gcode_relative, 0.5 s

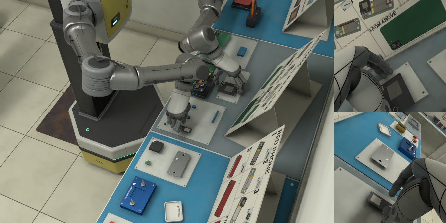R 589 -376 24, 0 -4 -100, -2 -100 4, 10, tips 17 32 122, 18 69 124, 7 47 80, -11 44 71. L 680 -127 22, 1 1 -100, -100 0 -1, 81, tips 11 -2 134, 26 -100 135, 7 -99 135, -11 -43 71. Camera 1024 -1226 1292, -31 55 -78, 91 42 -7

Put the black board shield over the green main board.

T1 G91 G1 X0.0 Y-0.1 Z0.0 A0.0 B0.0 C0.0 S9.3
T2 G91 G1 X-0.9 Y0.3 Z-3.9 A0.0 B0.0 C0.0 S76.2
T2 M100 (thumb) 0.0 0.5 0.0
T2 M100 (index) 0.0 2.6 0.0
T2 M100 (middle) -0.1 2.5 0.1
T2 M100 (ring) 0.2 0.2 0.3
